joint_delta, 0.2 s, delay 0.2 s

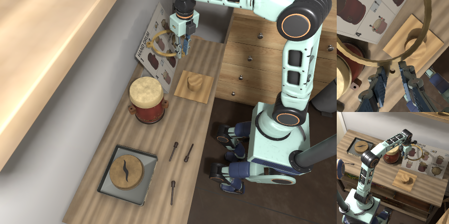R joints 9 17 -14 87 4 76 14, 486 -166 301, 1 0 -100, -61 -80 0, 25. Torso joints 281. Base. Camera 344 481 950, 15 -46 -88, -96 -28 -2

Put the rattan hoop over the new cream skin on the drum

R421478561466479554479475 B500500500
